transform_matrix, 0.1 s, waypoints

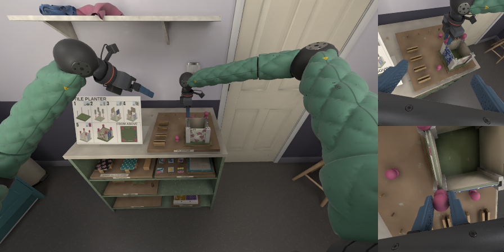R 854 -148 169, 0 0 -100, -99 15 0, 26. L 676 77 411, 53 -53 -66, -69 -72 2, 110. Base. Camera 150 -17 621, 78 -15 -61, -19 -98 0
right matrix: -0.151 -0.989 -0.001 0.854 -0.989 0.151 0.000 -0.148 0.000 0.001 -1.000 0.169; gripper: 0.026
left matrix: 0.489 -0.693 0.530 0.676 -0.448 -0.721 -0.528 0.077 0.748 0.021 -0.663 0.411; gripper: 0.110
base: 0.000 0.000 0.000

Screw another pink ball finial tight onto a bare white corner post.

right matrix: -0.142 -0.990 -0.002 0.854 -0.990 0.142 -0.005 -0.148 0.006 0.001 -1.000 0.169; gripper: 0.040
left matrix: 0.488 -0.693 0.531 0.676 -0.448 -0.721 -0.528 0.077 0.749 0.020 -0.663 0.411
